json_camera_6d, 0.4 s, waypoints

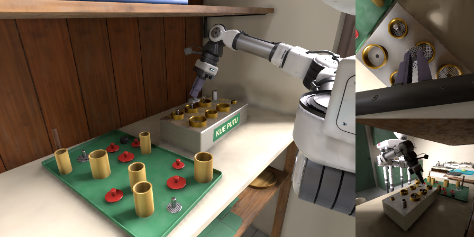R 62 -96 856, -39 88 27, -24 -38 89, 10. Base. Camera 420, -3 -92 -40
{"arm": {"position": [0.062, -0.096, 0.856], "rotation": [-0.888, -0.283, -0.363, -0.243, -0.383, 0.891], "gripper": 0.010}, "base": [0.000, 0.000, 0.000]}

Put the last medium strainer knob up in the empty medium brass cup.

{"arm": {"position": [0.180, -0.110, 0.873], "rotation": [-0.896, -0.298, -0.329, -0.203, -0.385, 0.900], "gripper": 0.000}, "base": [0.000, 0.000, 0.000]}
